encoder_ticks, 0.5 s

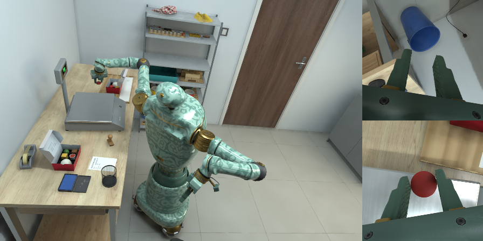R joints 75 145 -73 103 -123 93 50, 65 -735 214, -20 -42 -89, -92 39 2, 36. L joints 115 95 -76 133 -111 92 -68, 432 358 233, 51 -21 -83, 85 22 47, 31. Torso joints 220. Base. Camera 1035 637 1157, -68 -42 -60, -61 78 15
2900,3692,1212,3223,648,3112,2620,36,3360,3132,1182,3562,788,3096,1280,31,220,0,0,2048

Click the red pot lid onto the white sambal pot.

2883,3655,1406,3362,640,3272,2556,33,3362,3132,1183,3562,790,3097,1278,31,219,0,0,2048
